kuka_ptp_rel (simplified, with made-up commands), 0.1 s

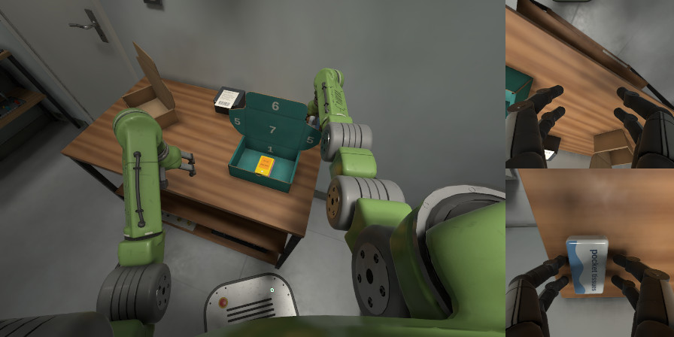R joints 19 54 16 20 25 -92 -50, 708 -428 819, 19 -12 -97, 53 85 0, 69, tips 18 -43 147, 18 42 146, -18 42 147, -18 -42 147. L joints -8 -30 93 60 51 -139 -31, 502 148 931, 26 0 -97, 2 100 1, 78, tips 18 47 146, 18 -47 146, -18 -47 146, -18 47 146. Torso joints 641. Base. Head -12 56. Camera 103 -16 1475, 54 -12 -83, -21 -98 0

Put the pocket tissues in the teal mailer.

R: PTP_REL {A1 -0.01, A2 -0.48, A3 0.47, A4 0.20, A5 0.10, A6 -0.25, A7 0.11}
R: GRIP(70.0)
L: GRIP(78.9)
